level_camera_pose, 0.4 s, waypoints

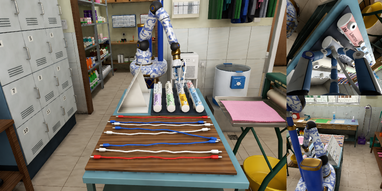R 260 450 1448, 8 92 -38, 17 -39 -90, 21, tips 0 -18 145, 16 9 146, -17 10 146. Base. Camera 1345, -1 37 93, 100 4 0
R565612612508592462517461410021t500500500i500500500m500500500 B500500500

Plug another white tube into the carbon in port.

R562582628509592461517460410025t500498501i501501501m499500500
